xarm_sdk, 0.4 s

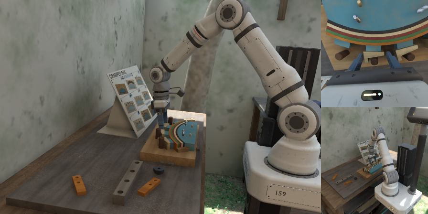R -152 -472 81, 0 14 -99, 100 2 0, 70. Base. Camera 963 -255 457, -95 -20 -25, -23 97 7
arm.set_servo_cartesian([-152.4, -472.2, 81.2, -179.9, -8.0, 90.9])
arm.set_gripper_position(541)
base.move(0.0, 0.0, 0.0)

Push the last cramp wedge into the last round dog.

arm.set_servo_cartesian([-157.1, -470.4, 111.1, -179.9, -7.9, 92.1])
